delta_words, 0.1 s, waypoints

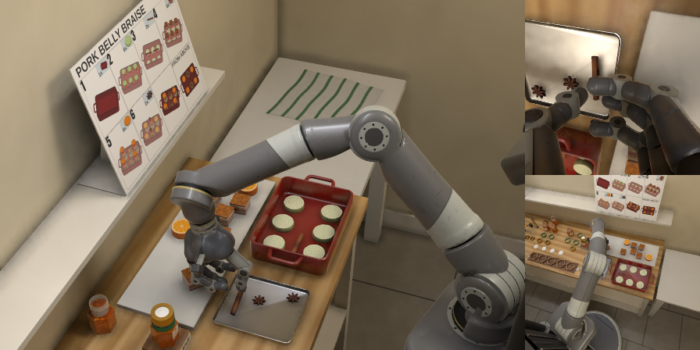R -110 1317 1173, 17 99 -4, -95 17 26, 19, tips 0 -47 176, 30 -18 147, 0 -4 167, -30 -18 147. Base. Camera 1376, -1 65 76, 100 1 0

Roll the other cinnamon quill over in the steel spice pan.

R left 8 down 30 near 4 tipaway 1 tipleft 4 open 1t500500500i500499500m500500501r500499500 B500500500
